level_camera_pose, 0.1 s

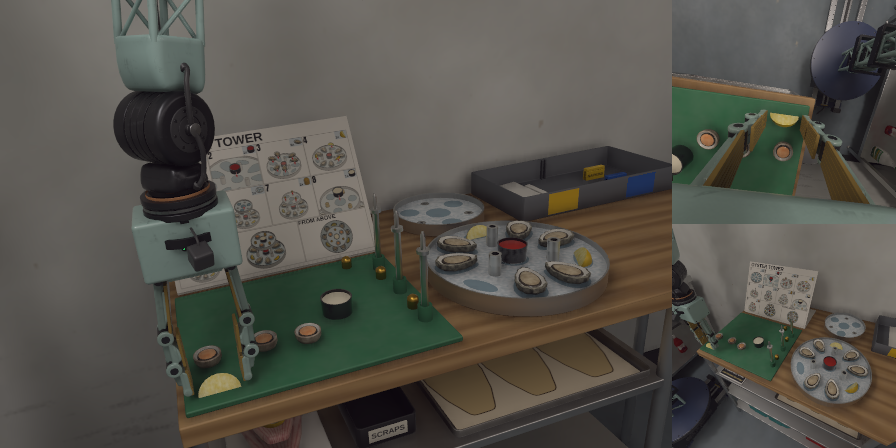R -210 458 628, 0 100 0, -95 0 -31, 68. Base. Camera 505, -3 38 92, 100 9 0
R447615407500600500405500469068 B500500500

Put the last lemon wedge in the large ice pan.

R447617407500600500405500469068
